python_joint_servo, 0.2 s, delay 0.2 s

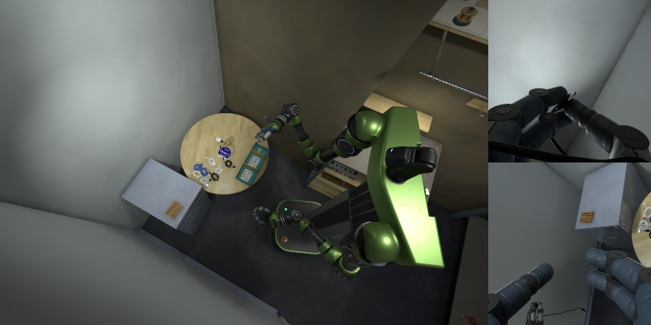R joints 42 4 127 96 -97 101, 494 -297 796, 70 46 -55, -1 -76 -65, 30, tips 0 -24 145, 12 23 146, -12 23 146. L joints -45 -24 108 -84 -66 19, 468 69 602, 95 -29 6, 30 91 -28, 0, tips 0 3 145, 12 -11 148, -12 -1 146. Torso joints 822. Base. Camera 523 303 1984, 3 -36 -93, -99 -10 1
right.servo_j([0.737, 0.076, 2.223, 1.681, -1.694, 1.759])
right.gripper.move(0.030)
right.move_thumb(0.000, -0.024, 0.145)
right.move_index(0.012, 0.023, 0.146)
right.move_middle(-0.012, 0.023, 0.146)
left.servo_j([-0.780, -0.423, 1.877, -1.473, -1.145, 0.328])
left.gripper.move(0.000)
left.move_thumb(0.000, 0.003, 0.145)
left.move_index(0.012, -0.011, 0.148)
left.move_middle(-0.012, -0.001, 0.146)
torso.move(0.822)
base.move(0.000, 0.000, 0.000)

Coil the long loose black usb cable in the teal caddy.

right.servo_j([0.738, 0.075, 2.225, 1.682, -1.695, 1.759])
left.servo_j([-0.890, -0.233, 1.552, -1.978, -1.675, -0.226])
left.move_thumb(0.000, -0.007, 0.140)
left.move_index(0.012, 0.002, 0.143)
left.move_middle(-0.012, 0.006, 0.143)
